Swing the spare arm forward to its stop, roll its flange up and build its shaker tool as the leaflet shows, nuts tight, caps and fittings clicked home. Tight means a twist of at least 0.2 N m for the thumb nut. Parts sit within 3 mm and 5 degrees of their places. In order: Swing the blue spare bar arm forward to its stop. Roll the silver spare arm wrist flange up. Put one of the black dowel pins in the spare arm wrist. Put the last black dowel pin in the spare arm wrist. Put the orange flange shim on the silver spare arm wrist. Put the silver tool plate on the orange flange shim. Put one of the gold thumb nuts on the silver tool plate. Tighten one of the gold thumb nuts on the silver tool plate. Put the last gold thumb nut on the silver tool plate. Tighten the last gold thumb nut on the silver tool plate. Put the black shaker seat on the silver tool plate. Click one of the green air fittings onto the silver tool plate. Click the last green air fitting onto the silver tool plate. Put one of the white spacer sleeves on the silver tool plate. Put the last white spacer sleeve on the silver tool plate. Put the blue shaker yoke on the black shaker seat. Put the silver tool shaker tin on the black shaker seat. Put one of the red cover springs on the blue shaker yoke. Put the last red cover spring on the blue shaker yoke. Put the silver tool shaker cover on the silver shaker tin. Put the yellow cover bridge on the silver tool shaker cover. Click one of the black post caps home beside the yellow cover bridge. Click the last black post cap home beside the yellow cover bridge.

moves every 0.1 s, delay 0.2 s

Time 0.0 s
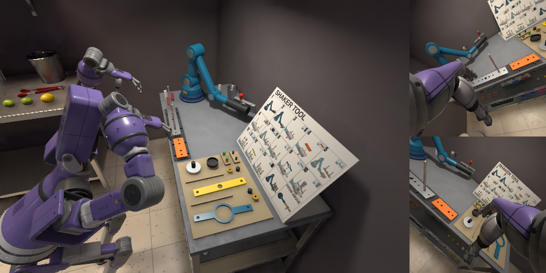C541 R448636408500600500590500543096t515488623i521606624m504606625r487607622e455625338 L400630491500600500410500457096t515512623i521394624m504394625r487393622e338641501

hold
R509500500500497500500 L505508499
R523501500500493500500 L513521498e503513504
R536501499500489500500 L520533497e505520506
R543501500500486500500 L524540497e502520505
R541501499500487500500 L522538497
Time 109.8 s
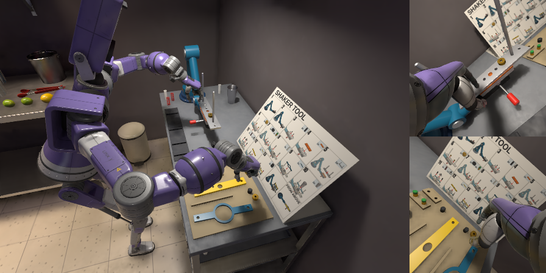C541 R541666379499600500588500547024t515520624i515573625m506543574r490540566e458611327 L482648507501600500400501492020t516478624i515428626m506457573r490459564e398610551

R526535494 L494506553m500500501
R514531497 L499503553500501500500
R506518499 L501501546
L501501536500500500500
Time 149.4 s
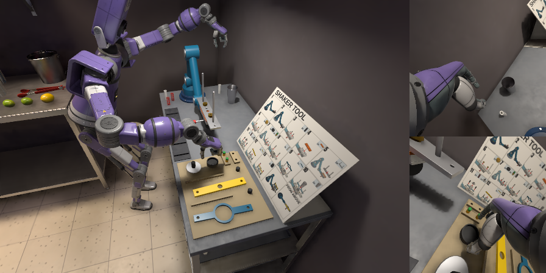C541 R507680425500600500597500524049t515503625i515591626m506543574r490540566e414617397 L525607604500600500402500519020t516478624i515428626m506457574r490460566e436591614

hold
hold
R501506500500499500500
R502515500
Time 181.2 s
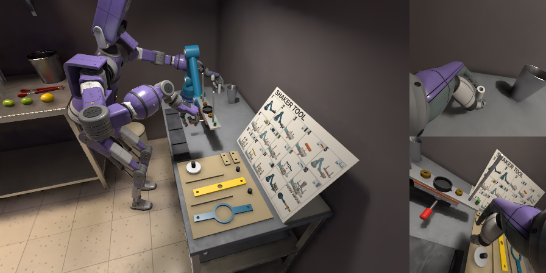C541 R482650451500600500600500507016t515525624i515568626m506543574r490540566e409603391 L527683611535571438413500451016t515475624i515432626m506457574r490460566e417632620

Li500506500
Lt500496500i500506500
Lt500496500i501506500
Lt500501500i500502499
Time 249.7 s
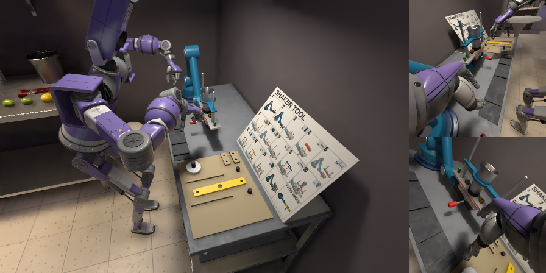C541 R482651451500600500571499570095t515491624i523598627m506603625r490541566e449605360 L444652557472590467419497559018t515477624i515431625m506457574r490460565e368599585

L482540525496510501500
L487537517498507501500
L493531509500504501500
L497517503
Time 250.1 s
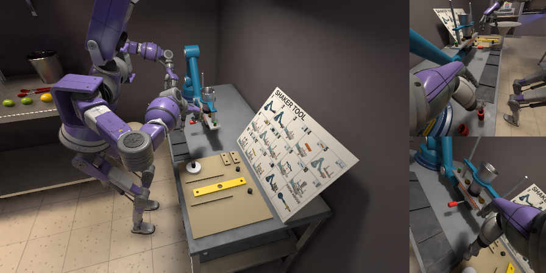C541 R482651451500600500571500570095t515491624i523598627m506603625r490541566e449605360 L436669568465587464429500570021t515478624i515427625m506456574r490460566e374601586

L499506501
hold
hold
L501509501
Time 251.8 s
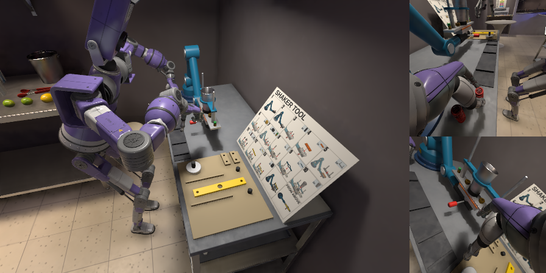C541 R482651451500600500571500570095t515491624i523598627m506603625r490541566e449605360 L435684570464587465430500572015t515474624i516431625m506457574r490460566e381602588

Lt500497500i500504500
Lt500496500i500504500
Li500504500
Lt500501500i500502500
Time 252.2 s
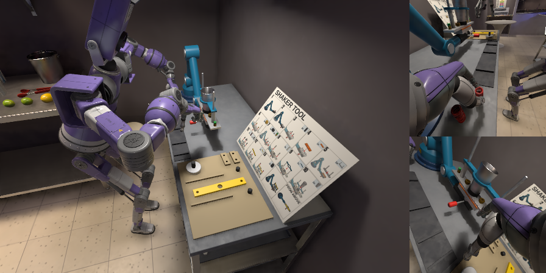C541 R482651451500600500571500570095t515491624i523598627m506603625r490541566e449605360 L435684570464587465430500572009t515470624i516435625m506457574r490460566e381602588

Lt500497499i500504499m500500499r500500499
Lt501492498i501508498m500500497r500500497
Lt501488497i501510497
Lm500500497r500500497
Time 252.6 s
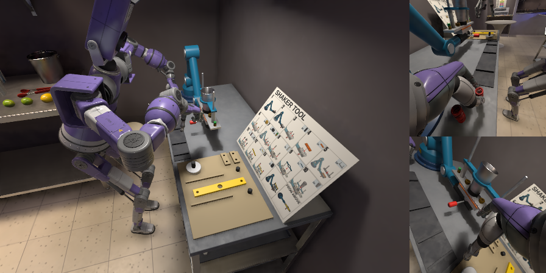C541 R482651451500600500571500570095t515491624i523598627m506603625r490541566e449605360 L435684570464587465430500572008t515469624i516437625m506457573r490460565e381602588

Lt501488497i501511497m500500497r500500497
Lt501489497m500500497
Lm500500497r500500497
L500497499m500500497r500500497
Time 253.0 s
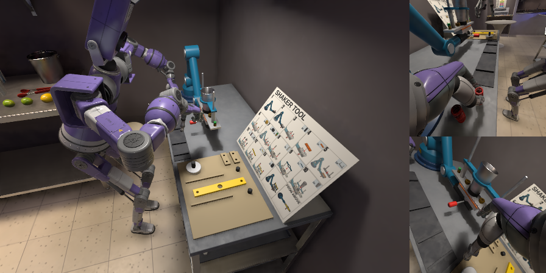C541 R482651451500600500571500570095t515491624i523598627m506603625r490541566e449605360 L435684570464587465430500572006t515468624i515438625m506456569r490460561e381602588

L503483495500498500500
L506468490500496500500m500500497r500499497e480499496
L509458483500494500500e475498494
L512453478500492500500m500500497e478496494
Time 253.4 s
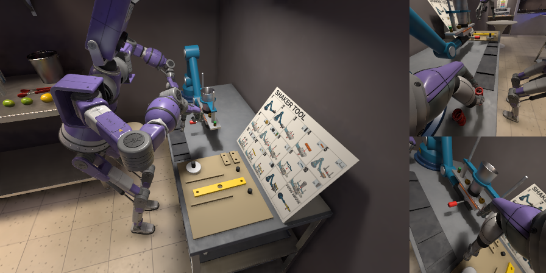C541 R482651451500600500571500570095t515491624i523598627m506603625r490541566e449605360 L436677568465587464428500570006t515468624i515438625m507456566r490460558e376601587

L514451475499492500500m500499498r500499499e483494495
L514452475499492501500e488497496
L515451474499491500500
L516452475499491500500m500499499r500498499
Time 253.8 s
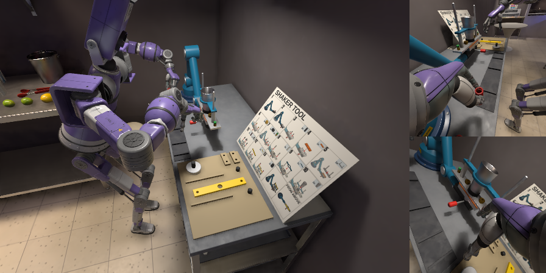C541 R482651451500600500571500570095t515491624i523598627m506603625r490541566e449605360 L442657558470587461421499561007t515468624i515438625m507455563r490458556e368600585

L519454476499491500500
L524455475499492500500
L529459477499493500500
L534460477499494500500
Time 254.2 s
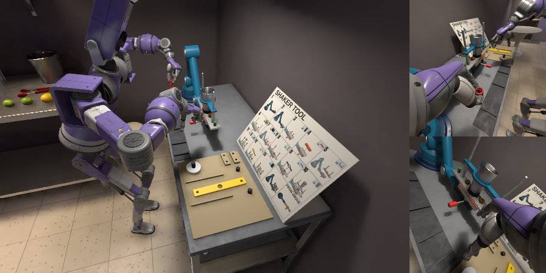C541 R482651451500600500571500570095t515491624i523598627m506603625r490541566e449605360 L450637547475587457413500550007t515468624i515438625m507454563r490456555e369598585

L536461478499494500500
L536461478499494500500
L536461478500494500500
L535462477500495500500
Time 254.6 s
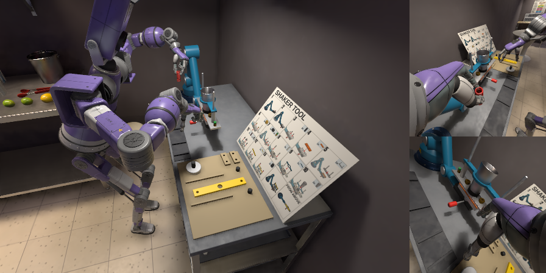C541 R482651451500600500571500570095t515491624i523598627m506603625r490541566e449605360 L465620537479587455409500542007t515468624i515438625m507454563r490456555e385596588

L538464477499494500500
L540468477499494500500
Re500499500 L543471476500494499500e551491491
L542476477500495499500
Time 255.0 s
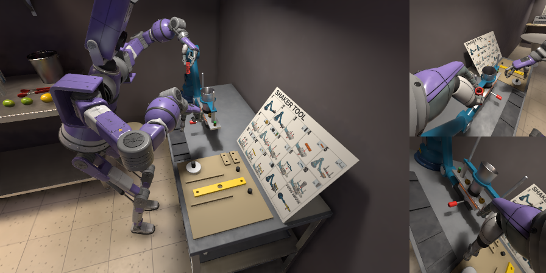C541 R482651451500600500571500570095t515491624i523598627m506603625r490541566e449605360 L481605527482586453406499535007t515468624i515438625m507454563r490456555e406595588

L533489482500496499500
L523501488500497499500
L511504494
L504502498
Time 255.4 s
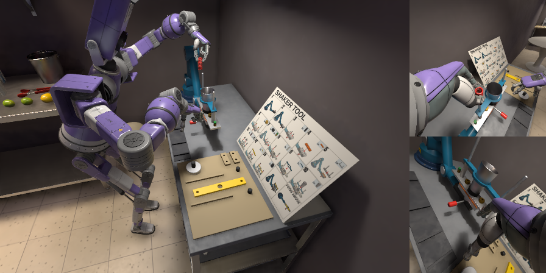C541 R482651451500600500571500570095t515491624i523598627m506603625r490541566e449605360 L496599519485587452404500529007t515468624i515438625m507454563r490456555e422592583

hold
hold
L499503500499500499500
L499506500497499498500
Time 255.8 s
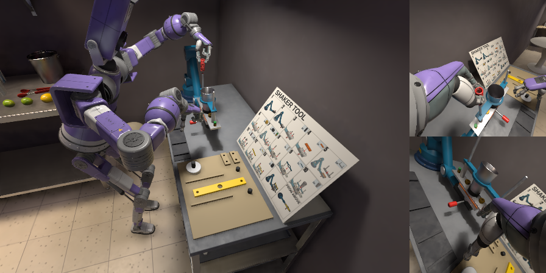C541 R482651451500600500571500570095t515491624i523598627m506603625r490541566e449605360 L497599519486587452404500529007t515468624i515438625m507454563r490456555e423592583

L499508500
L499510500499500499500
L500512500
L500512500
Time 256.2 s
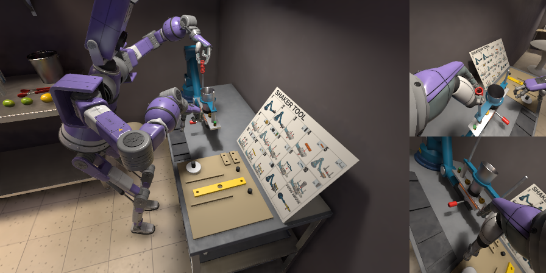C541 R482651451500600500571500570095t515491624i523598627m506603625r490541566e449605360 L497603518488586450404503528007t515468624i515438625m507454563r490456555e420593584

hold
L500502500
hold
hold
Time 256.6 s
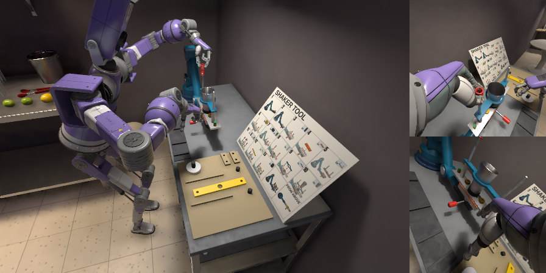C541 R482651451500600500571500570095t515491624i523598627m506603625r490541566e449605360 L497606518488586450404503528007t515468624i515438625m507454563r490456555e419594584

L500515500
L500529500
L500537501
L500535501
L500531500
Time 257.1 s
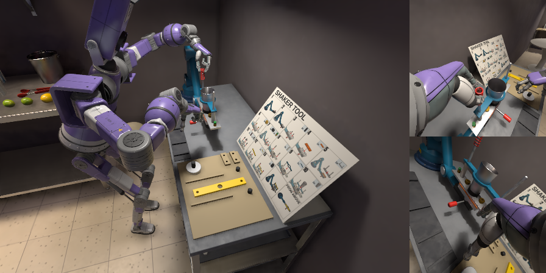C541 R482651451500600500571500570095t515491624i523598627m506603625r490541566e449605360 L497615519488586450404503528007t515468624i515438625m507454563r490456555e417597585

L500523500
L500516500
L500511500
L500507500
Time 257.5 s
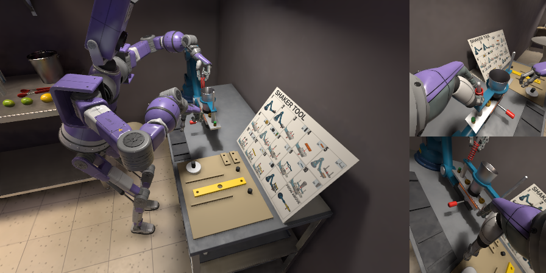C541 R482651451500600500571500570095t515491624i523598627m506603625r490541566e449605360 L497626519488585450404503528007t515468624i515438625m507454563r490456555e415599586

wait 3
Lt500492498i501509497
Lt500497499i500503499
Lt500501500i500499500
Lt500501500i500499500
Lt500502500i500498500
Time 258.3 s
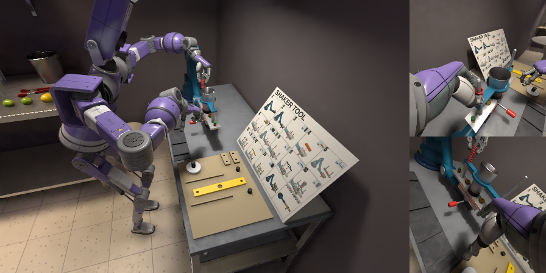C541 R482651451500600500571500570095t515491624i523598627m506603625r490541566e449605360 L497628519488586450404503528009t515469624i515437625m507454563r490456555e415599586

Lt500502500i500498500
Lt500506500i500494500m500500502r500501502
Lt500508500i500493500m500502506r500502505
Lm500501506r500503506
Lm500500506r500502507
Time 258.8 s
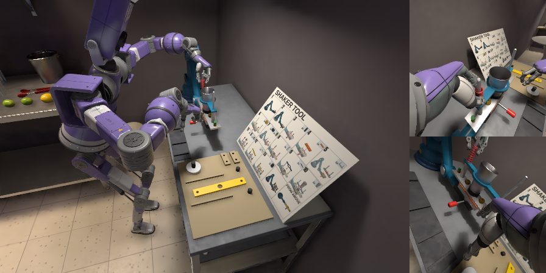C541 R482651451500600500571500570095t515491624i523598627m506603625r490541566e449605360 L497628519488586450404503528015t515473624i515432626m507455564r490457556e415599586

Lm500500506r500501505
Lr500500504
Lm499500502r500500502
Lm499500502
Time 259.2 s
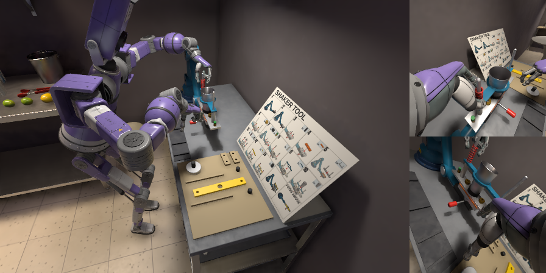C541 R482651451500600500571500570095t515491624i523598627m506603625r490541566e449605360 L497628519488586450404503528022t515478624i515428626m507456572r490460564e415599586

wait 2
L499498501
L497487510498497500500
L491477521495493500500
L476485528495491501500
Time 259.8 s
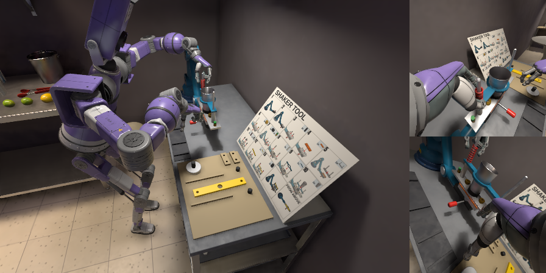C541 R482651451500600500571500570095t515491624i523598627m506603625r490541566e449605360 L496627519488585449404503528022t515479624i515428626m506456574r490460566e413599586

L461500530495492501500
L454510529495493501500e435494503
L452513529495493501500e433498497
L452514528495493501500e434500491
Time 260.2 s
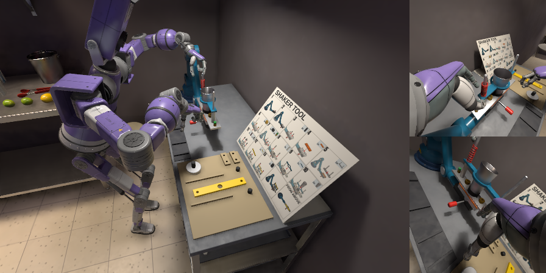C541 R482651451500600500571500570095t515491624i523598627m506603625r490541566e449605360 L485623531494581442401504516022t515479624i515428626m506456574r490460566e391596589

L453515527496494501500e438498485
L452516528496494501500e439499480
L452514527496494501500e444505476
L452513527496493501500e449508473
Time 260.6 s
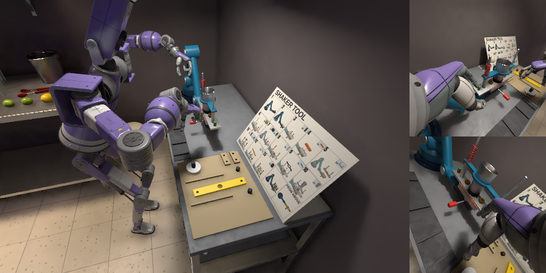C541 R482651451500600500571500570095t515491624i523598627m506603625r490541566e449605360 L465629543500577436400504505022t515479624i515428626m506456574r490460566e364596583

L453517528496493501500
L457520531495494501500
L463526534495494501500
L479534535496494501500
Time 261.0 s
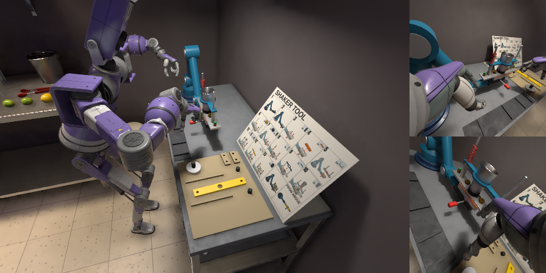C541 R482651451500600500571499570095t515491624i523598627m506603625r490541566e449604360 L445635554507573432400504494022t515479624i515428626m506456574r490460566e343600571

L492541536496494501500
L501544536497494502500
L504545535497494502500
L504544534497494501500
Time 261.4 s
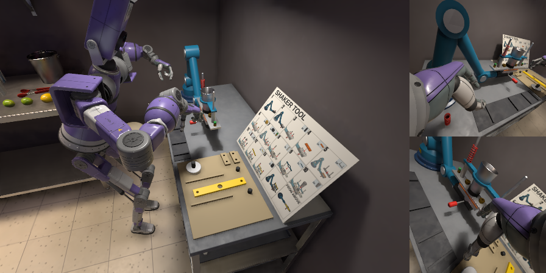C541 R482651451500600500571500570095t515491624i523598627m506603625r490541566e449605360 L437650569513568428401502485022t515479624i515428626m506456574r490460566e343607570

L503544533498494501500
L502540524499496501500
L502533513500498500500
L501519505500499500500
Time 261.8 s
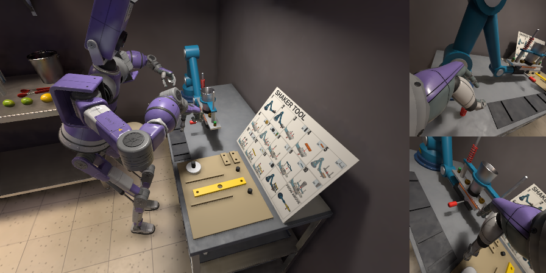C541 R482651451500600500571500570095t515491624i523598627m506603625r490541566e449605360 L439669583518564426403500477022t515479624i515428626m506456574r490460566e351616574

L500507501
hold
hold
L500509501
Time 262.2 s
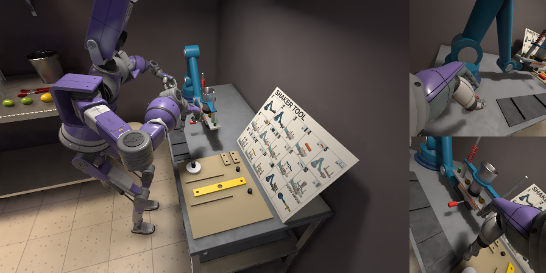C541 R482651451500600500571500570095t515491624i523598627m506603625r490541566e449604360 L439676585519564425403500476022t515479624i515428626m506456574r490460566e353619575

L500519501
L500522500e504518496
L500519500e502520493
L500511500e501512495
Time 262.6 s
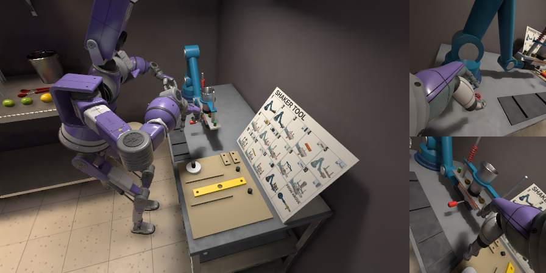C541 R482651451500600500571500570095t515491624i523598627m506603625r490541566e449605360 L439681585519564425403500476022t515479624i515428626m506456574r490460566e355623574

Le500505497
hold
hold
Lt500498500i500503500
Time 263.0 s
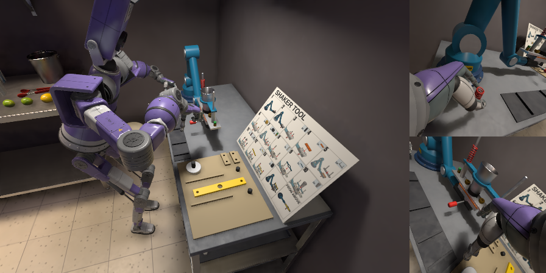C541 R482651451500600500571500570095t515491624i523598627m506603625r490541566e449605360 L439685585519564426403500475022t515479624i515428626m506456574r490460566e355627573

Lt500495500i500505500
Li500505500
Lt500496500i500506500
Lt500496500i500506500
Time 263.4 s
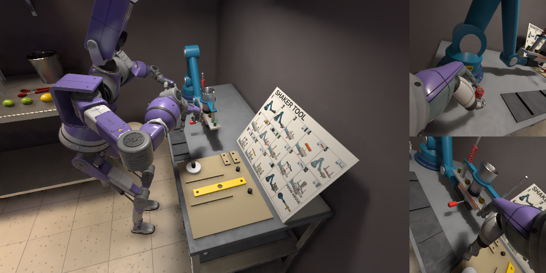C541 R482651451500600500571500570095t515491624i523598627m506603625r490541566e449605360 L439685585519564426403500475016t515475624i516431626m506456574r490460566e355627573

Li500506500
Lt500496500i500506500
Lt500496500i500506500
Lt499500500i500502499
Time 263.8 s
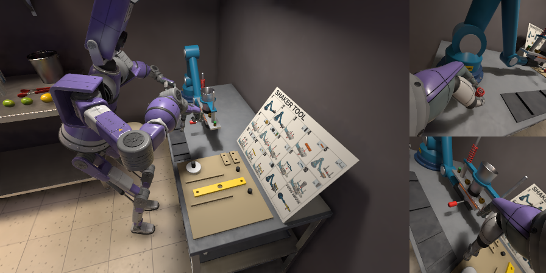C541 R482651451500600500571500570095t515491624i523598627m506603625r490541566e449605360 L439685585519564426403500475010t515471624i516437626m506456574r490460566e355627573

Lt500496499i501506498m500500499
Lt501491497i502510496m500500497r500500497
Lt501488496i501511496
Lm500500497r500500497
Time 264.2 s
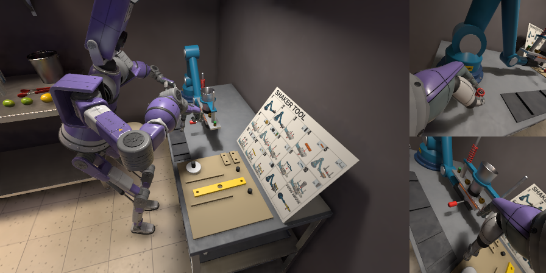C541 R482651451500600500571500570095t515491624i523598627m506603625r490541566e449605360 L439685585519564426403500475009t515471624i516440625m506456574r490459565e355627573

L501498498t501488497i501511497m500500497r500500497
L502486492m500500497
L504473483500502500500m500500497r500500497
L507466471500504500500
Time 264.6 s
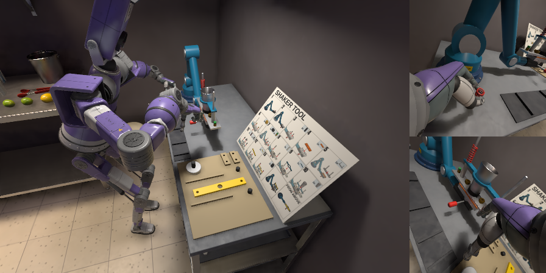C541 R482651451500600500571500570095t515491624i523598627m506603625r490541566e449605360 L440682584519564426403500476008t515470624i515440626m506456570r490459561e354626573

L510465462500505500500i502511496m500500497r500499497
L511465458500505500500
L511466457500505500500
L511466458499506500500m500500497r500499498
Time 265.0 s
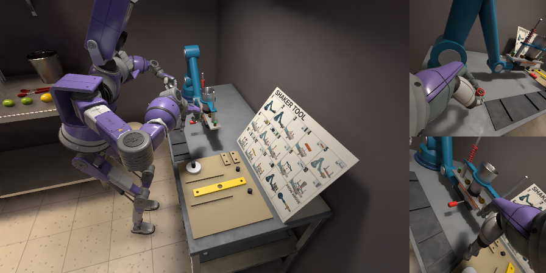C541 R482651451500600500571500570095t515491624i523598627m506603625r490541566e449605360 L443668569514565425402500482008t515470624i516440625m506455567r490459558e349617572

L511465458499506499500
L511466458499506499500
L511466457499506500500m500500498r500499499
L514466459499505500500
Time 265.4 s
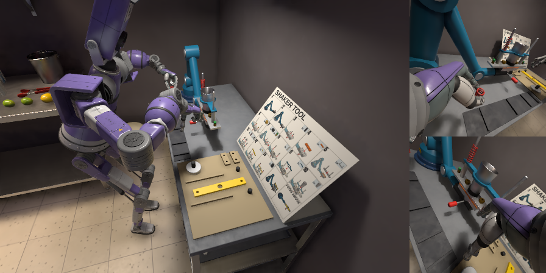C541 R482651451500600500571500570095t515491624i523598627m506603625r490541566e449605360 L448653551507565424400500490008t515470624i516440625m506455564r490458556e348609574

L517467460499505500500
L522467460499505500500
L526469463500505500500
L528469464500505499500
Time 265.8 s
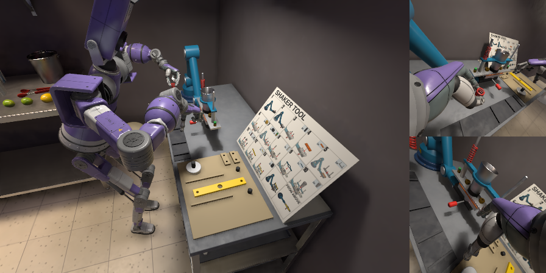C541 R482651451500600500571500570095t515491624i523598627m506603625r490541566e449605360 L454639533501564424400499498008t515470624i516440625m506455563r490457555e356602579

L530468463499505499500e548494518
L530469464499505500500e550497516
L530469464500505500500
L530470464500505500500
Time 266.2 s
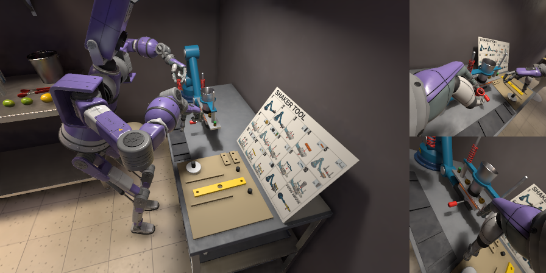C541 R482651451500600500571500570095t515491624i523598627m506603625r490541566e449605360 L466625518495565424400499506008t515470624i516440625m506455563r490457555e376599587

L530469464499504500500
L530471464499504500500
L531473464500505499500
L534476463500505499500
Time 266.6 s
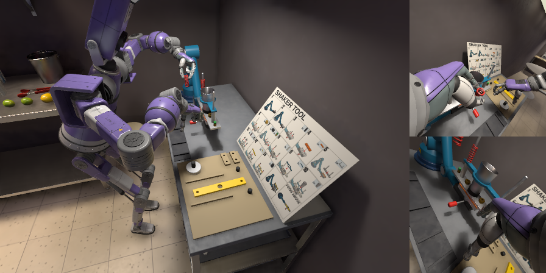C541 R482651451500600500571500570095t515491624i523598627m506603625r490541566e449605360 L479613502489564424401499513008t515470624i516440625m506455563r490457555e402597588

L536479462499505500500e559488482
L537483462499504500500
L537484462500504499500
L538485461500504499500
